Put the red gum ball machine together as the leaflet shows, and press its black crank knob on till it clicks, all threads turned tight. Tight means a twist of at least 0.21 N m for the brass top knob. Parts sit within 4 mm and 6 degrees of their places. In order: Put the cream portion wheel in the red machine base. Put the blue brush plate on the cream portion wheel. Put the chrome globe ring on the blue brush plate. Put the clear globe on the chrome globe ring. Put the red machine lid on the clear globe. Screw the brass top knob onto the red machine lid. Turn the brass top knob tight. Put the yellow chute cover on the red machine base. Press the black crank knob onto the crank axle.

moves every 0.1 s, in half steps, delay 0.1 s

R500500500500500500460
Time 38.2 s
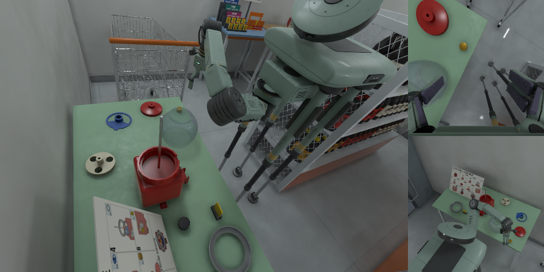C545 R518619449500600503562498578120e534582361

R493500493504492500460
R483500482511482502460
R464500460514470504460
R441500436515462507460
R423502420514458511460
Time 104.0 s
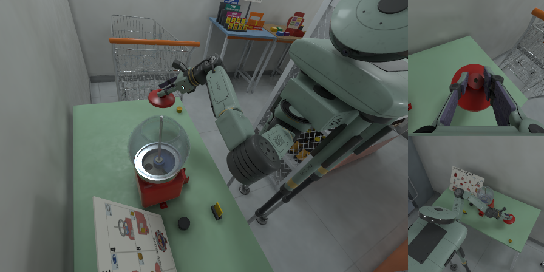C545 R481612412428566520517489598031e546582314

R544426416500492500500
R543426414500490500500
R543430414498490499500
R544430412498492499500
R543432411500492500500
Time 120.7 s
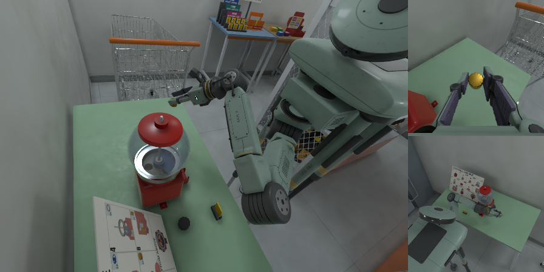C545 R494608395427562528535500594031e561604298

R490422408502468501500
R493422407499466502500
R494422406499462502500
R494420406500460500500
R494422406500458500500
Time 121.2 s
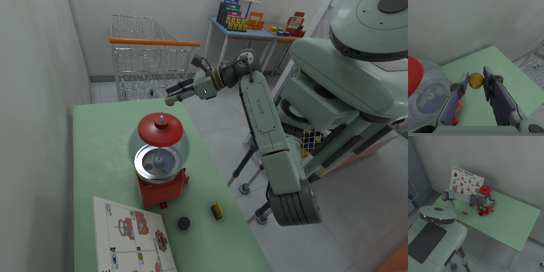C545 R492588371421562504505500600031e572592295

R495424404498454499500
R495428407498450499500
R494436409501448498500
R495448411502446497500e512442522
R496468421502450497500
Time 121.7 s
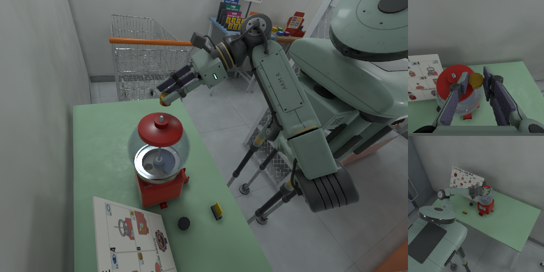C545 R491570347428563472464499593031e580575298

R497486438499456497500
R498500458498466499500
R500508478500476500500
R498508492
hold
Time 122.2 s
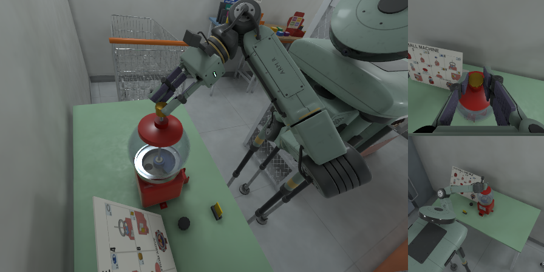C545 R490568335441565452437499577031e581566303

R500500500
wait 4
R500502500
R500506500
R502508501501500498500
R501508503
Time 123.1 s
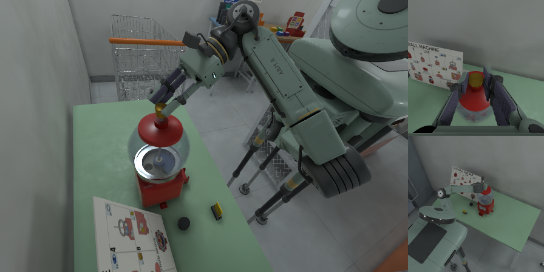C545 R490569335441565452437499577031e581566303

R501508503
R500508500502500501500
R500508500
R500508500
R499510502
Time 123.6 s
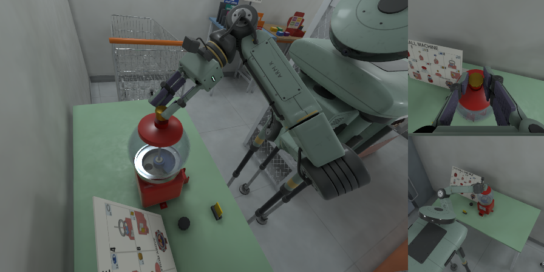C545 R490571335441565453437499577031e581567302

R502508501
hold
R500500500
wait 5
R501500503500502500500
R502500501501514498500
